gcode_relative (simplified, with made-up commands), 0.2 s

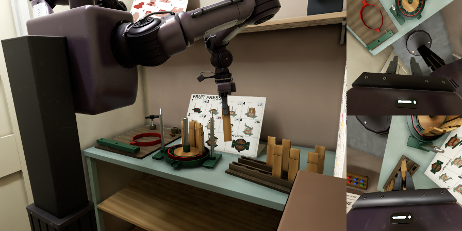R 472 -271 268, 3 -6 -100, 90 43 0, 8. L 332 136 479, 0 0 -100, -63 -78 0, 34. Base. Camera -443 -628 495, 81 54 -23, 54 -84 -5

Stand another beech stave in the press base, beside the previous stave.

T1 G91 G1 X1.4 Y38.5 Z-2.0 A-1.3 B-0.4 C8.0 S0.0
